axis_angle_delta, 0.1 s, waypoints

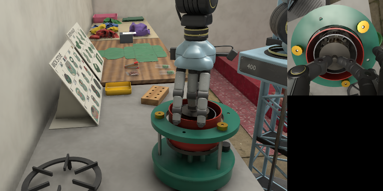R 495 20 218, -1 2 -100, 75 67 0, 8, tips 0 -18 175, 30 94 176, 0 13 177, -30 95 177. Base. Camera 966 553 540, -46 -79 -39, -86 51 -3

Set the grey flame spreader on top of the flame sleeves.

position: 0.1 0.0 -0.6; rotation: -0.48 -0.65 0.59 0.1; gripper: 0.0; thumb: 0.0 1.4 -0.6; index: 0.0 0.1 -0.1; middle: 0.0 -2.2 -1.0; ring: 0.0 0.0 0.0
base: 0.0 0.0 0.0
